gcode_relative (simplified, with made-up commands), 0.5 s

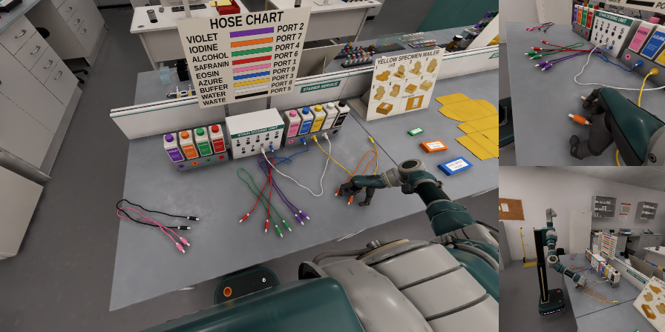R 296 -499 828, -30 33 -89, 76 65 -1, 40, tips 16 9 116, 16 83 117, 7 44 74, -10 40 66, -21 39 60. Base. Head -15 56. Camera 118 -24 1512, 54 -14 -83, -26 -97 0

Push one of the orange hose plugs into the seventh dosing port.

G91 G1 X-0.9 Y1.0 Z-5.2 A-0.1 B0.2 C0.0 S15.0
M100 (thumb) 2.1 16.7 -7.8
M100 (index) 2.3 -17.3 -8.1
